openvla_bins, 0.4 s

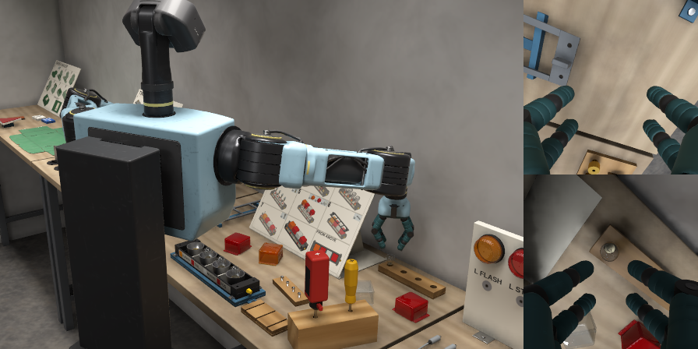R 352 182 1624, 1 94 33, 97 7 -23, 30, tips 19 -23 131, 19 23 131, -19 23 131, -19 -23 131. L -264 85 1902, 1 94 33, -53 28 -80, 66, tips 19 41 130, 19 -42 131, -19 -41 131, -19 41 131. Base. Camera 1666, -1 -94 -33

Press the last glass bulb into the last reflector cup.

127 151 136 128 128 128 71 128 128 128 128 128 128 128 128 128 128 128 128 128 128 128 128 128 128 152 128 128 128 128 128 128 128 128 128 128 128 128 128 128 128
